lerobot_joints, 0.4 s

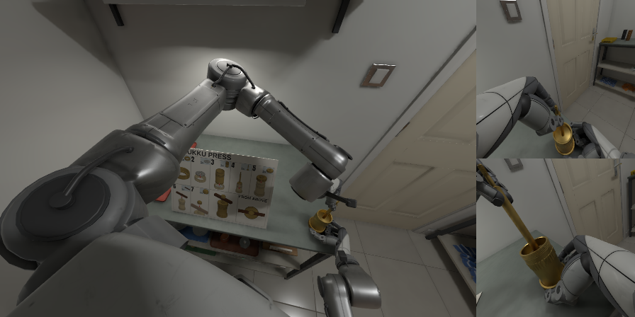R joints -13 15 -29 114 -2 -30 79, 504 -107 16, 36 77 -53, 91 -42 -1, 37, tips 13 14 134, 16 87 135, 7 48 68, -11 46 60. L joints 89 33 -91 116 -143 62 -56, 507 -99 182, -1 -43 -90, -100 8 -3, 0, tips 17 -40 134, 18 -60 135, 7 -49 68, -11 -47 60. Torso joints 845. Base. Head 32 47. Camera 121 42 684, 58 36 -73, 53 -85 0
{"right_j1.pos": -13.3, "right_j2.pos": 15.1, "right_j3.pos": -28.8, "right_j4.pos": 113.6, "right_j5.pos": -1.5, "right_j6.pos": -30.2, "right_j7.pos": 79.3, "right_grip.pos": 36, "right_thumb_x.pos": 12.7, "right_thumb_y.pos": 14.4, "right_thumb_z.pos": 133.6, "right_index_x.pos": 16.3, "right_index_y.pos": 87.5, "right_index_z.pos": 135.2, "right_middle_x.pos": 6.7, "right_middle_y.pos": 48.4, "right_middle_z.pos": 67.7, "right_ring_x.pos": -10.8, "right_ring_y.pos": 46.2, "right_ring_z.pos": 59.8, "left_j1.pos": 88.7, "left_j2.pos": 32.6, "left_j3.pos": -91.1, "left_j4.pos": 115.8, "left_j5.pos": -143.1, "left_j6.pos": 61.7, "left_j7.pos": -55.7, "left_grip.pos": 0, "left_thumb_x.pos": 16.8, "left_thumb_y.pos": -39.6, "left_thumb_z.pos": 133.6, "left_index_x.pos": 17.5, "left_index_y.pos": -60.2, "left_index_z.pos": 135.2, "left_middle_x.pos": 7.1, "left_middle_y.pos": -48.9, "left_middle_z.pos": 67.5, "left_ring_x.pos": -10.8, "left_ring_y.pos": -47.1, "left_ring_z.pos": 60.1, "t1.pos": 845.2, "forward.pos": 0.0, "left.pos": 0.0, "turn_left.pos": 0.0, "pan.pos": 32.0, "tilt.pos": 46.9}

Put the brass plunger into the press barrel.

{"right_j1.pos": -13.5, "right_j2.pos": 15.0, "right_j3.pos": -28.7, "right_j4.pos": 113.2, "right_j5.pos": -1.8, "right_j6.pos": -29.6, "right_j7.pos": 79.0, "right_grip.pos": 21, "right_thumb_x.pos": 9.7, "right_thumb_y.pos": 40.4, "right_thumb_z.pos": 128.6, "right_index_x.pos": 18.8, "right_index_y.pos": 59.4, "right_index_z.pos": 129.3, "right_middle_x.pos": 6.7, "right_middle_y.pos": 48.2, "right_middle_z.pos": 67.9, "right_ring_x.pos": -10.8, "right_ring_y.pos": 46.1, "right_ring_z.pos": 60.2, "left_j1.pos": 83.8, "left_j2.pos": 30.1, "left_j3.pos": -93.2, "left_j4.pos": 113.2, "left_j5.pos": -149.2, "left_j6.pos": 61.2, "left_j7.pos": -54.7, "left_grip.pos": 1, "left_thumb_x.pos": 20.3, "left_thumb_y.pos": -76.5, "left_thumb_z.pos": 114.6, "left_index_x.pos": 25.5, "left_index_y.pos": -23.7, "left_index_z.pos": 113.6, "left_middle_x.pos": 7.0, "left_middle_y.pos": -48.3, "left_middle_z.pos": 67.8, "left_ring_x.pos": -10.8, "left_ring_y.pos": -46.3, "left_ring_z.pos": 60.4, "t1.pos": 844.8, "forward.pos": 0.1, "left.pos": 0.3, "turn_left.pos": 0.0, "pan.pos": 32.0, "tilt.pos": 46.9}
